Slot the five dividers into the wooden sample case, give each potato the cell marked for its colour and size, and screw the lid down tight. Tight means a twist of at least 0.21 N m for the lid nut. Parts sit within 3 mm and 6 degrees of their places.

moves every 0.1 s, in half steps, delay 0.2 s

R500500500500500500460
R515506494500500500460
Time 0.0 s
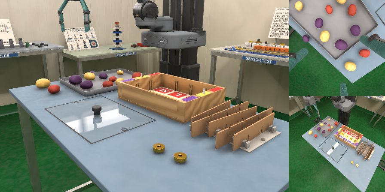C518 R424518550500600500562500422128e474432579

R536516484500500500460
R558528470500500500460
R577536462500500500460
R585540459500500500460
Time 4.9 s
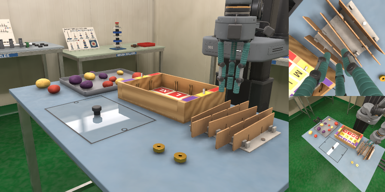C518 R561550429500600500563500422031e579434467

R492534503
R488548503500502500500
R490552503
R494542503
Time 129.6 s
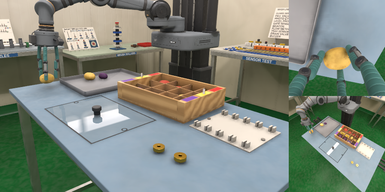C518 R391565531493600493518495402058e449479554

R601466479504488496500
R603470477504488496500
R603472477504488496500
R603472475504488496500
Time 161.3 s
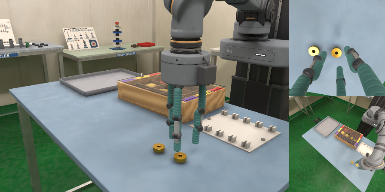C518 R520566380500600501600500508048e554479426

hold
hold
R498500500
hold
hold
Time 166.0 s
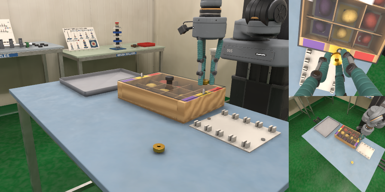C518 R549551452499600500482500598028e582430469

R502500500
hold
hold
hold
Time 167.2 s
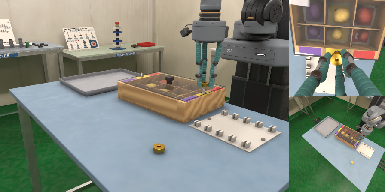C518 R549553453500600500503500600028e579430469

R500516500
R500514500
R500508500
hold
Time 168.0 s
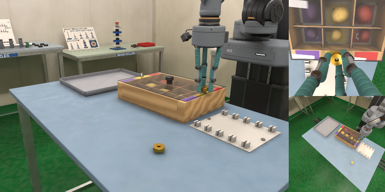C518 R549557454500600500507500600028e576432467

R500498500500584500500
R500498500500604500500
R500498500498614500500
R500498500498618500500
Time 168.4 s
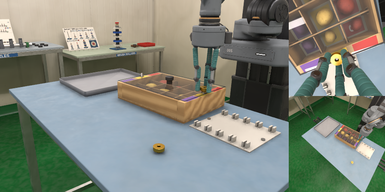C518 R549557453500600500556500583028e577433467

R500498500500618500500
R500498500500620500500
R500498500498620500500
R500498500498620500500
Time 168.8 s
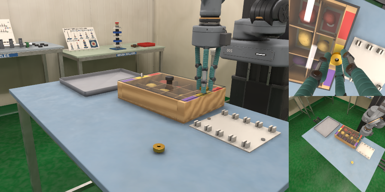C518 R549557453500600500599500510028e579433467

R500498500498620500500
R500498500498620500500e508510501
R500498500498618500500
R500498500498618500500
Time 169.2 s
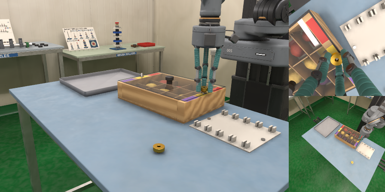C518 R549557453500600500570500428028e580434467

R500498500498620500500
R500498500500620500500
R500498500500620500500
R500498500498620500500
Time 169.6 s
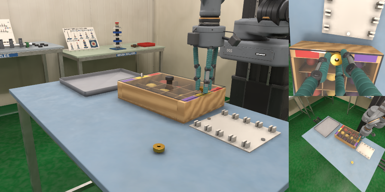C518 R549557453500600500489500401028e581435467

R500498500498618500500
R500498500500618500500
R500498500500620500500
R500498500498620500500e511506505
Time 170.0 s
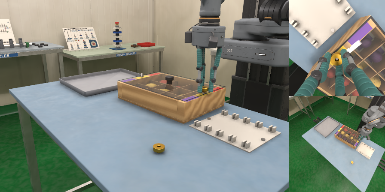C518 R549557453500600500416500446027e582436467

R500498500498618500500
R500498500500610500500
R500498500500598500500
R500498500498572500500
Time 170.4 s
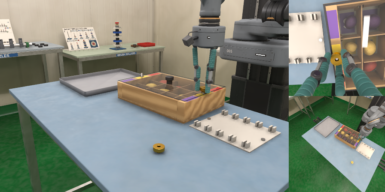C518 R549557453500600500405500531027e583437467

R500498500500548500500
R500498500500526500500
hold
hold
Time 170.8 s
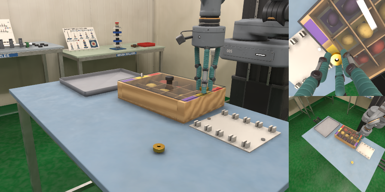C518 R549557454500600500430500571027e584437467

R500498500500484500514
R500498500500464500509
R500500500500438500500
R500500500500416500500
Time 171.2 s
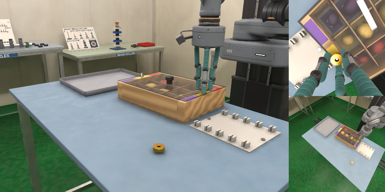C518 R549557453500600500425500567031e584437467

R500500500500398500500
R500500500500388500500
R500502500500384500500
R500500500500384500500e500500500
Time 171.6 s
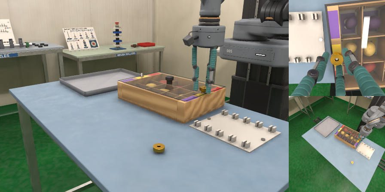C518 R549557453500600500400500507037e583437467

R500500500500384500500
R502500500500384500500
R500500500500382500500
R498500500500382500500
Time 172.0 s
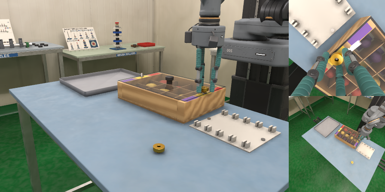C518 R549557453500600500430500429037e582436467

R500500500500384500500
R502500500500384500500
R500500500500384500500
R498500500500382500500
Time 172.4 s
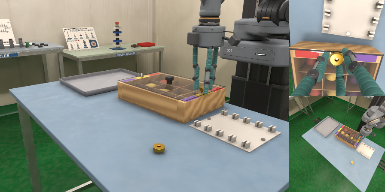C518 R549557453500600500510500400037e581435467

R500500500500384500500
R500500500500384500500e500500500
R500500500500384500500
R502500500500384500500
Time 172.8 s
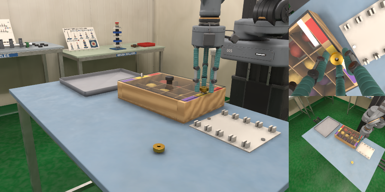C518 R549557453500600500583500444037e580434467

R500500500500382500500
R498500500500382500500
R500500500500384500500
R502500500500386500500
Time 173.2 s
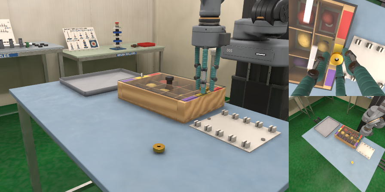C518 R549557453500600500596500527037e579434467

R500500500500392502500e500500500
R500500500500404502500
R500500500500430500500
R500500500502456500463
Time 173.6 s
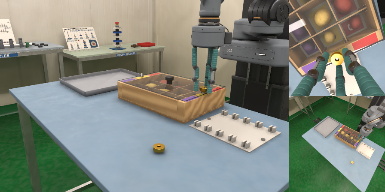C518 R549557453500600499545501589037e578433467

R498502502500492500500
R500500500500528500500
R502500500500562500500
R500500500500586500500
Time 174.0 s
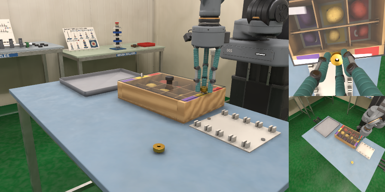C518 R549557454500600500525500597029e577433467

R500500500500604500500
R500500500500616500500e512508499
R500500500498620500500
R500500500498620500500
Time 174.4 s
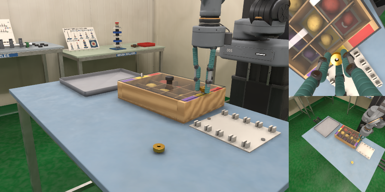C518 R549557453500600500580500561028e578433466

R500500500500620498500
R500500500498620498500
R500500500498620500500
R500500500500622500500
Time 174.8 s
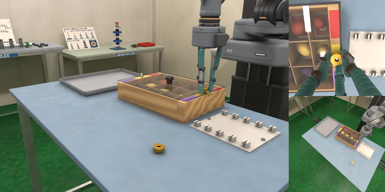C518 R549557453500600500597500476027e580435466

R500500500500620500500
R500500500498620500500
R500500500498620500500e510506503
R500500500500620500500
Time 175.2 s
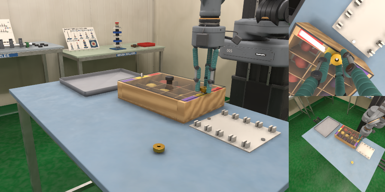C518 R549557453500600500542500409027e581435466

R500500500500620500500
R500500500500620500500
R500500500500620500500
R500500500498620500500
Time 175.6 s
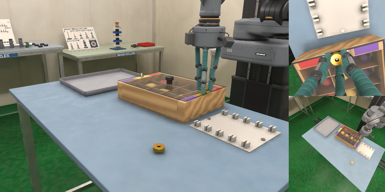C518 R549557453500600500455500411027e582436467

R500500500498620500500
R500500500500622500500
R500500500500620500500
R500500500498618500500
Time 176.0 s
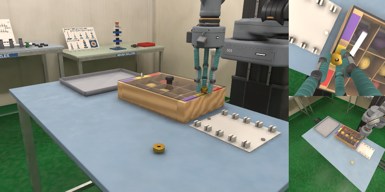C518 R549557453500600500402500480027e583437467

R500500500498610500500e508510503
R500500500498598500500
R500500500500574500500
R500498500500550498500
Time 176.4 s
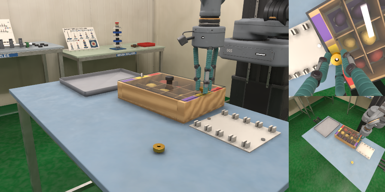C518 R549558453500600500420500560027e584438467

R500498500500524500500
R500498500500508500500
hold
hold
